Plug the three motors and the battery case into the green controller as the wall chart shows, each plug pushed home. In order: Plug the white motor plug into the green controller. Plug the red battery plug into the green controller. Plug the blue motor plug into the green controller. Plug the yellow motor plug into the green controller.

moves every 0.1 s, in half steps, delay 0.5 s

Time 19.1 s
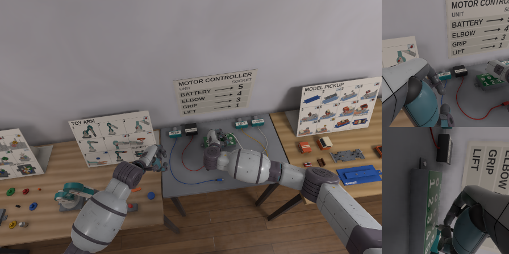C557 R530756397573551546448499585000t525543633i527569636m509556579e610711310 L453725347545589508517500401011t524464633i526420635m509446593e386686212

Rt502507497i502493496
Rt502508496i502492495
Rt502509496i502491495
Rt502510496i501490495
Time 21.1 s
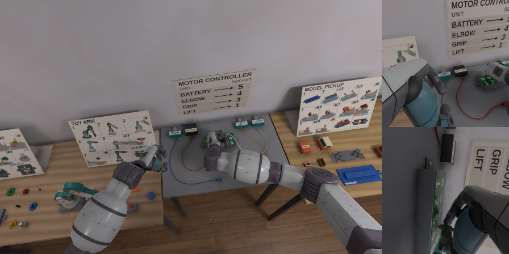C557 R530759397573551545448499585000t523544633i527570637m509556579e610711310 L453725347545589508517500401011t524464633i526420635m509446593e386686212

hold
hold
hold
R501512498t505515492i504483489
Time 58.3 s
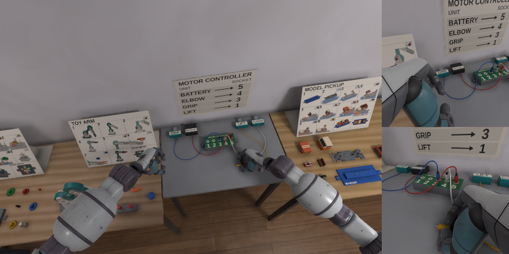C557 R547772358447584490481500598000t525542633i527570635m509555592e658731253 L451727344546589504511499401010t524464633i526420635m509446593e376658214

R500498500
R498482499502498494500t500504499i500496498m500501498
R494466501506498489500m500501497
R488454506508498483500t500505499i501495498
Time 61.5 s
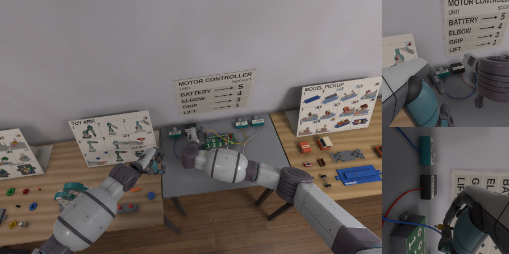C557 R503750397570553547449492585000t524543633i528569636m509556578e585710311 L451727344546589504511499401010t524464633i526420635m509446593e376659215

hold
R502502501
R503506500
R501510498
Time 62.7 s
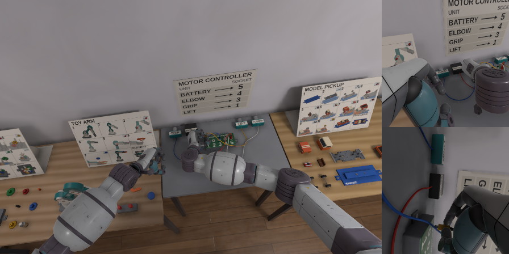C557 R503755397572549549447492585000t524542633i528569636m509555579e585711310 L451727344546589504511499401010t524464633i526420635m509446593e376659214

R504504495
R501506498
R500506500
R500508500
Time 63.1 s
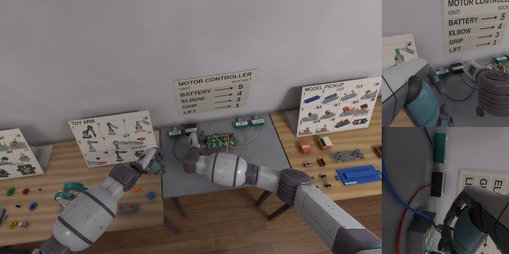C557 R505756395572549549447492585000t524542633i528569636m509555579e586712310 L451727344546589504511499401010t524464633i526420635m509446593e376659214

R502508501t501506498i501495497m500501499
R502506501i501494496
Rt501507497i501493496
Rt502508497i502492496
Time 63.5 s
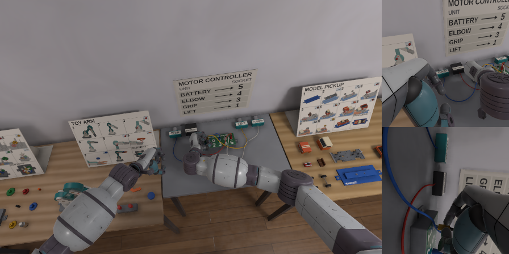C557 R505757394572549549447492585000t524542633i528569636m509555579e587712309 L451727344546589504511499401010t524464633i526420635m509446593e376659214

Rt502509496i502491495
Rt502510496i502490495
hold
Rt503515493i502485491m500499501
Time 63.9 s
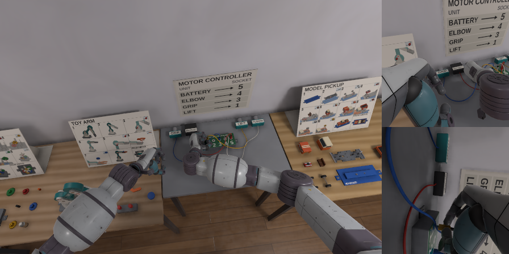C557 R505757394572549549448492585000t524543633i528569636m509556579e587713309 L451727344546589504511499401010t524464633i526420635m509446593e376659214

R501506498t503517492i503483490
R501508498
R502510497t503517491i501482489
R501510498m500500499
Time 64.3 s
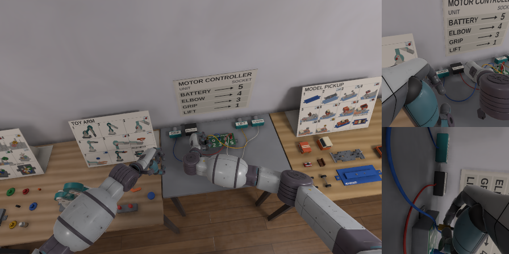C557 R505757394572549549448492585000t524543633i528569636m509556578e587713309 L451727344546589504511499401010t524464633i526420635m509446593e376659214

R501512498
R501514498
R503516500
R503518500
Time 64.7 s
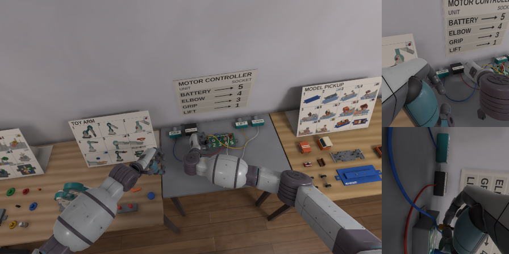C557 R505758394572549549448492585000t523544633i528569636m509555579e587713309 L451727344546589504511499401010t524464633i526420635m509446593e376659214

R501520498
R501522498
R501522498
hold
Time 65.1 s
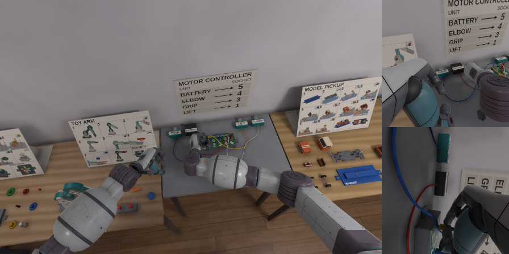C557 R505758394572549549448491585000t523544633i527569636m509555578e587713308 L451727344546589504511499401010t524464633i526420635m509446593e376659214

hold
R503514500
hold
Rt505517492
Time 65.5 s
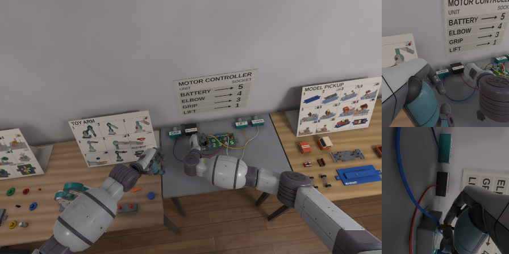C557 R505760394572549549448491585000t521544632i527569636m509555578e586713308 L451727344546589504511499401010t524464633i526420635m509446593e376659214

R503512500t505514494i503486491m500500502
R503510500t504504498i501497496m500499507
Rt503494500i499508498m500498510
R503508500t503492501i499511499m500500508
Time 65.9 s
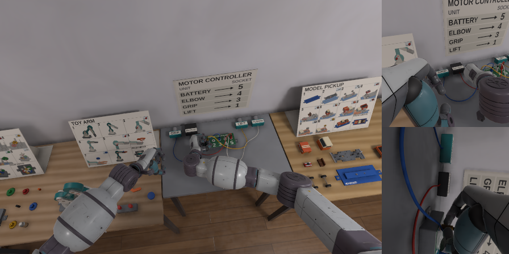C557 R505761394572549549448491585000t521544632i527569636m509555578e586714308 L451727343546589504511499401010t524464633i526420635m509446593e376659215

R500502500t502490502i499511500m499501508
Rt502491503i499506501m499501506
Rt502493502i500501500
Rt502495501
R493500492
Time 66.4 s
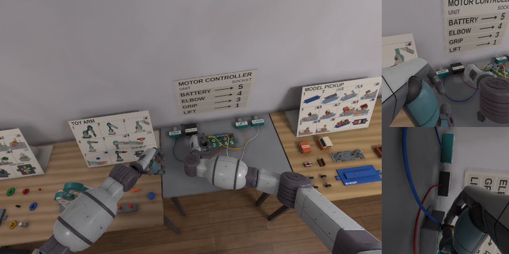C557 R505761394572549549448492585000t523543631i527573634m509554586e587714307 L451727344546589504511499401010t524464633i526420635m509446593e376659214

R482492487
R473480480499500502500t501499501
R467468477498500503500e482492504
R465458476497502508500t500502500e482490507
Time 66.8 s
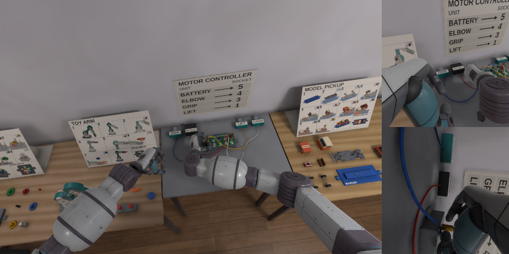C557 R505761394572549549448492585012t524535633i526581635m508555593e587714308 L451727344546589504511499401010t524464633i526420635m509446593e376658214

R466450475497502510500t499503499e484490505
R479446472495502514500t499503499
R499446474494504515500
R532454477492504517500
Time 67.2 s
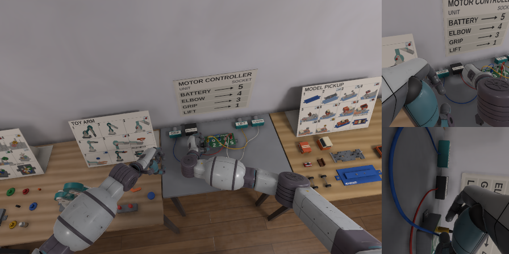C557 R501757391571550549448492585015t525532634i526581635m508555593e585714307 L451727344546589504511499401010t524464633i526420635m509446593e376659214

R561462479491506518500t500501500
R587468481490506523500e593514493
R603470480490506523500e608514489
R609470482490506523500e612512482
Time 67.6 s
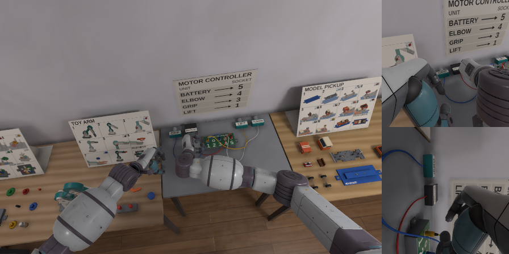C557 R495746385567558547449490586012t524535633i526581635m508555593e583712308 L451727344546589505511500401010t524464633i526420635m509446593e376658214

R607472481489506522500e608510474
R607470481489506522500e607506471
R608474479490506523500e608504464
R610474480490506523500e606500460
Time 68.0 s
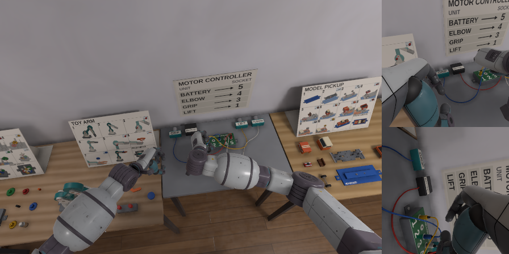C557 R509738380558570541454488588011t524536633i526581635m508555593e597715307 L451727344546589504511499401010t524464633i526420635m509446593e376658214

R610470483490506523500e604494458
R609472482489506522500e603490453
R607474481489506522500e603484450
R595474484490506520500
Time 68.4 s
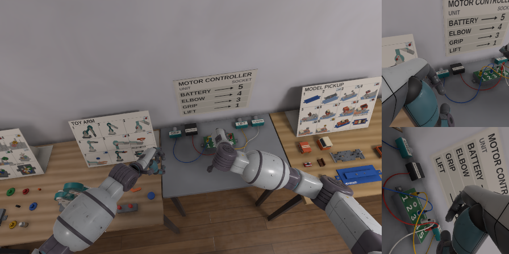C557 R532732375546582533459487590011t524536633i526581635m508555593e621717302 L451727344546589505511499401010t524464633i526420635m509446593e376658214

R578484486492504517500
R548488493496502509500
hold
R502500501
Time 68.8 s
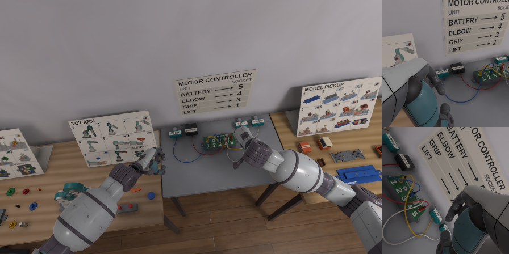C557 R554726371532591526464487592011t524536633i526581635m508555593e645716293 L451727344546589505511499401010t524464633i526420635m509446593e376659214

hold
hold
hold
hold
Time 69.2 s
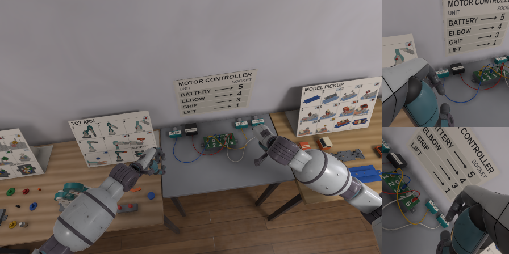C557 R568723368523595521468487594011t524536633i526581635m508555593e661712284 L451727344546589505511500401010t524464633i526420635m509446593e376658214

hold
hold
hold
hold
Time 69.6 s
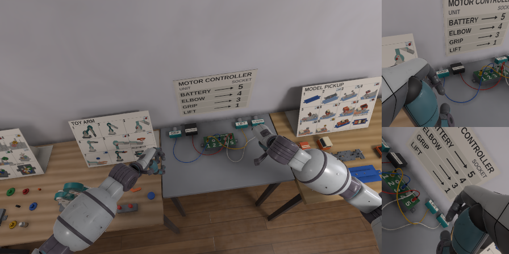C557 R568723368523595521468487594011t524536633i526581635m508555593e661712284 L451727344546589504511499401010t524464633i526420635m509446593e376659214

hold
hold
hold
hold
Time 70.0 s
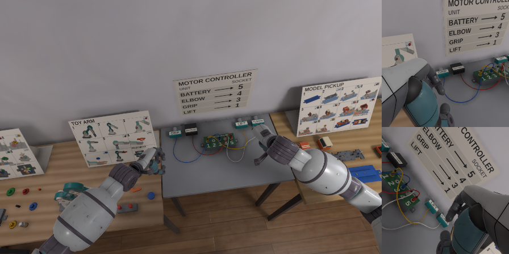C557 R568723368523595521468487594011t524536633i526581635m508555593e661712284 L451727344546589504511499401010t524464633i526420635m509446593e376659214

hold
hold
hold
hold
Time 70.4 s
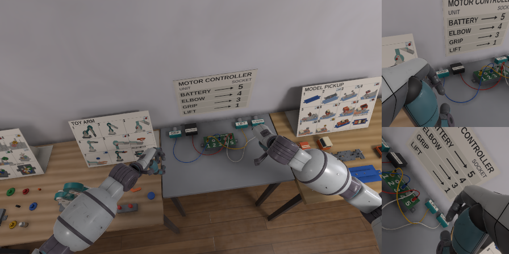C557 R568723368523595521468487594011t524536633i526581635m508555593e661712284 L451727344546589504511499401010t524464633i526420635m509446593e376659214

done
